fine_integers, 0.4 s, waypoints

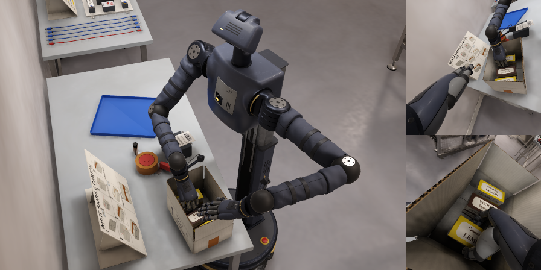R 342 78 79, -14 -24 -96, 13 96 -26, 59, tips 14 9 124, 21 82 125, 4 83 126, -13 82 122, -27 79 110. L 401 391 341, 0 0 -100, -50 87 0, 30, tips 55 -104 74, 27 -144 97, 4 -153 102, -17 -144 98, -40 -122 85. Base. Camera 1007 1023 1648, -43 -56 -71, -81 59 2
34233,7847,7853,-2304,-29857,3794,5896,1437,869,12446,2065,8216,12526,412,8313,12566,-1275,8203,12153,-2726,7875,10957,40115,39078,34067,8148,-30309,62,2980,5540,-10367,7442,2652,-14367,9665,443,-15327,10222,-1749,-14429,9753,-3979,-12211,8512,0,0,0

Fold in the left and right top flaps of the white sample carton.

34242,7884,13028,-2307,-29856,3805,5818,1437,972,12445,2061,8237,12526,415,8342,12569,-1273,8262,12154,-2727,8415,10959,40113,39056,34077,8148,-30311,60,2976,5596,-10453,7451,2659,-14363,9671,454,-15309,10238,-1754,-14431,9749,-3975,-12258,8471,0,-3,-2
